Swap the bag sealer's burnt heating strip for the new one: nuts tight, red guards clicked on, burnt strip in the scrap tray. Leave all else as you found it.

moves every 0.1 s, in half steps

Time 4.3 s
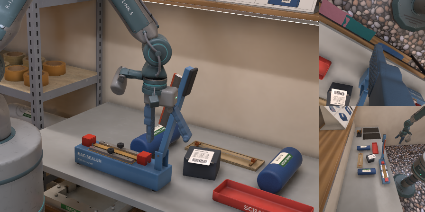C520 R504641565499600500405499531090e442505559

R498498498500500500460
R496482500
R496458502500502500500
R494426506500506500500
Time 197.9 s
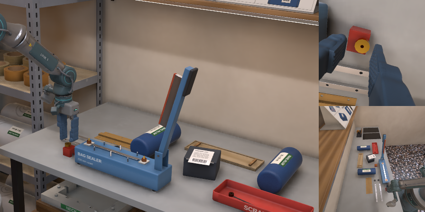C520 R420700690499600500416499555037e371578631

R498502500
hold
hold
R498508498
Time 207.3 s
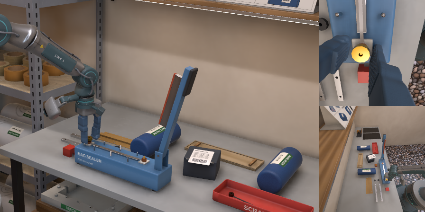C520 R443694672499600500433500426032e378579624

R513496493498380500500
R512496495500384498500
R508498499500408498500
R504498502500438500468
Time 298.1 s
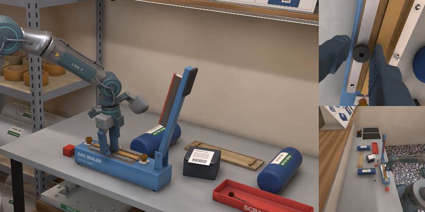C520 R470693656505599510546489588032e390582618

R484496505502378500500
R482498501502378500500
R480498499500380500500
R480498495500380500500
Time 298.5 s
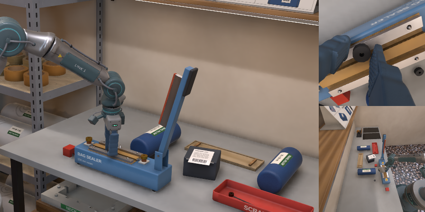C520 R466693656495599511461488591032e392583618

R481496491500378500500
R485496487500378502500
R487498485500380502500
R491498483500380502500
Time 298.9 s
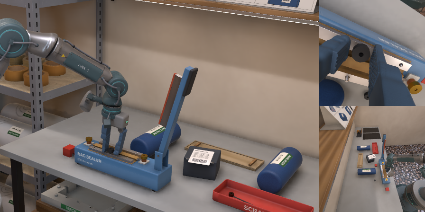C520 R464693653488599504405487527032e394584619

R495496482500380500500
R499496480500378500500
R503498482498378500500
R507498484498380500500
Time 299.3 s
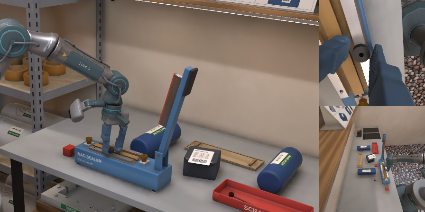C520 R465693650489599493419487443032e394585621

R509498487498380500500
R511498489500380500500
R513498493500384500500
R510496497498408498500
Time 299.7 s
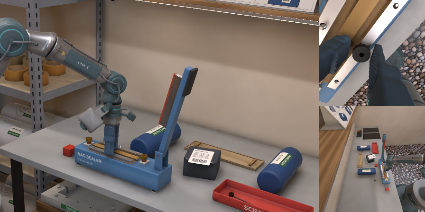C520 R467693648497599488489488401032e393584621

R506496502498438498468
R502496502500470498500
R500498500500490500500
hold
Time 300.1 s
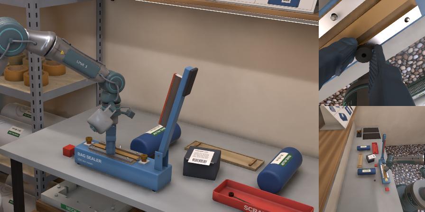C520 R468693649500599488510488401023e392584621

hold
hold
R496496496500510500500
R492496497500548500500
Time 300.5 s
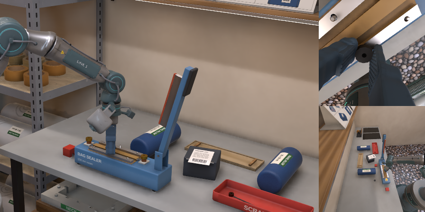C520 R468693649500599487504487401022e392584622

R488496499500590500500
R486498503500612500500
R486498505500618498500
R487498507500618500500
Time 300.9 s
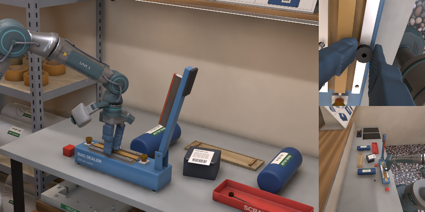C520 R466693650491599491432487428022e394585622

R489498509500616500500
R491498511502616500500
R495498512502616500500
R497498512502616500500
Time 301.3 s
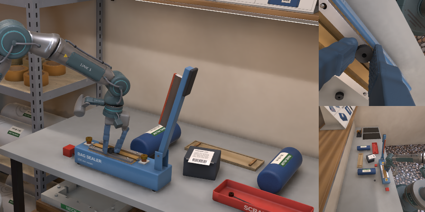C520 R465693652487599500401487504022e395585620

R499498512502616500500
R503498510500616500500
R505498510500616500500
R507496509500614500500
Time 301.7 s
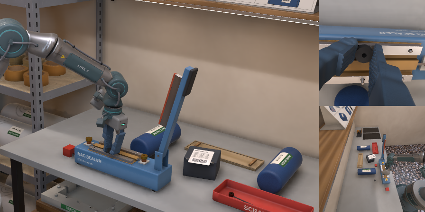C520 R466693654491599509438487577022e394584619

R510496507500614498500
R510496503500616498500
R512496501500616498500
R512496499500614498500
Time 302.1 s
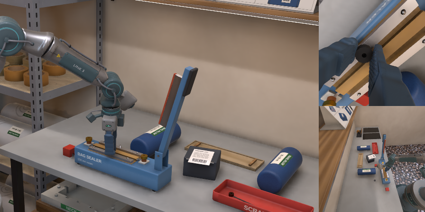C520 R468693655501599512516488598022e391583618

R510496495500614498500
R511496493500616498500
R509496491500616498500
R507496488500616498500
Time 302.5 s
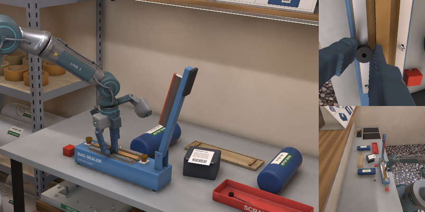C520 R471693654509599507584489553022e389581618

R503496486500616498500
R501496486500616498500
R499496486498614500500
R495496486498614500500
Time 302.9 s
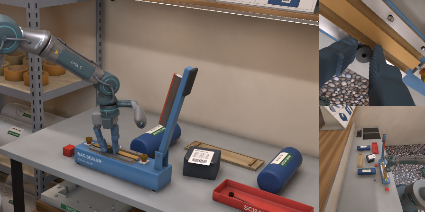C520 R471693651511599497596489473022e388582619

R493496487500608500500
R495496492500570498500
hold
R498496498498504500500
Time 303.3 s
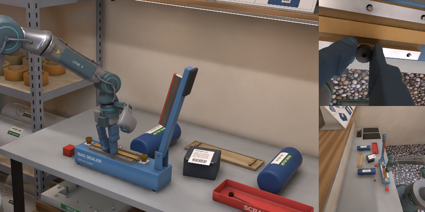C520 R470693650509599493576488437022e389582620

hold
hold
R498496498500500500510
hold
hold
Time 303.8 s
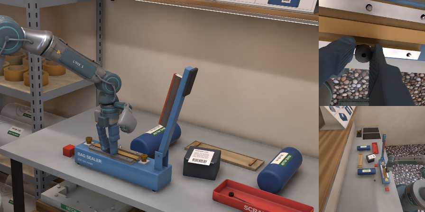C520 R470693650508599492576489436032e389582620

hold
R498498500500492498500
R504498502500450498500
R510498507500406500500
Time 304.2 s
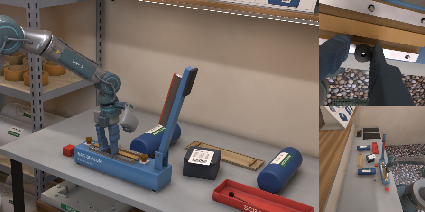C520 R471693650510599494584488448032e389582620

R507498513500384500500
R501498516500378500500
R495496516500378500500
R493496516502378500500
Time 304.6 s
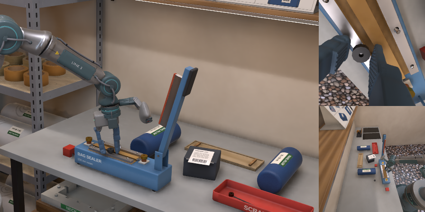C520 R472693653511599503594489531032e389582619

R489498513502378500500
R485498511502380500500
R483498509502380500500
R484496505502378500500
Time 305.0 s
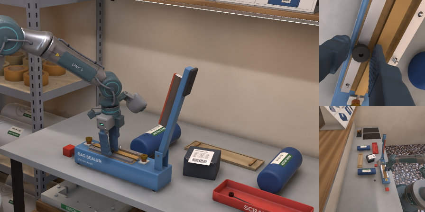C520 R470693656504599511536489592032e390582618

R482496501502378500500
R480496499502380500500
R480498495500380500500
R483498491500378500500
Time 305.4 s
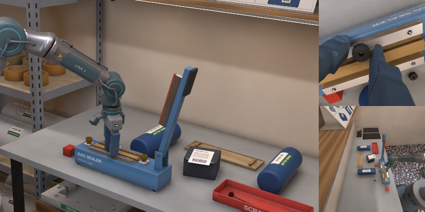C520 R466693656494599511451488587032e392583618

R485498487500378502500
R487498485500380502500
R491498483500380500500
R495496482500378500500
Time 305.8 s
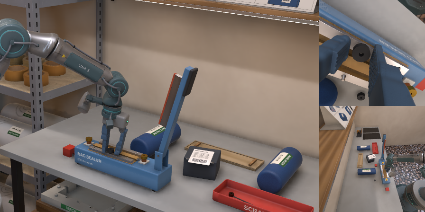C520 R464693653488599503402487517032e394584620

R499496480498378500500
R501498482498380500500
R505498484498380500500
R509498485498380500500
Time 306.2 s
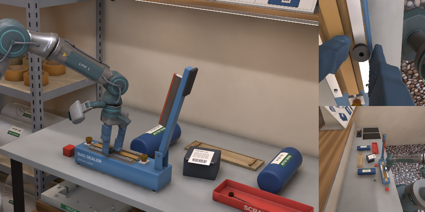C520 R465693649490599492425487435032e394585621

R513496489500380500500
R513496493500384500500
R510496497498408498500
R506498502498438498468
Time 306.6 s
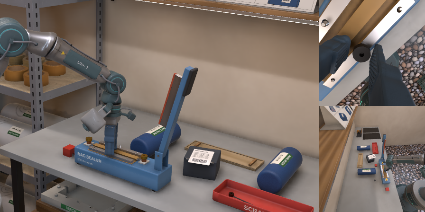C520 R468693648498599488496488401032e392584621

R502498502500468500500
R500498500500490500500
hold
R496496498500510498500
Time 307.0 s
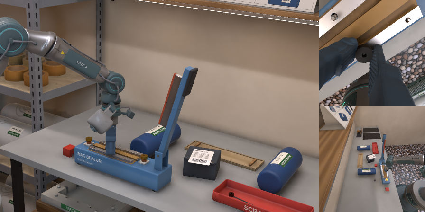C520 R468693649500599488510488401022e392584622

R492496499500548498500
R488496501500592500500
R486496503500614500500
R486496505500616500500
